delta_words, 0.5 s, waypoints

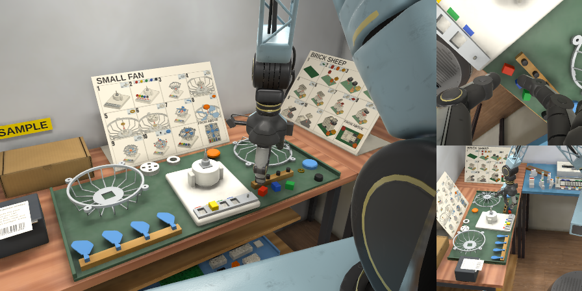R 126 481 775, 1 100 5, 27 -5 96, 26, tips 0 -26 176, 30 125 157, 0 23 178, -30 125 157. Camera 566, 1 46 89, 100 -1 0

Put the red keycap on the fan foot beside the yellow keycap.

R right 1 down 19 away 1 cw 6t500500500i500501499m500499500r500500500
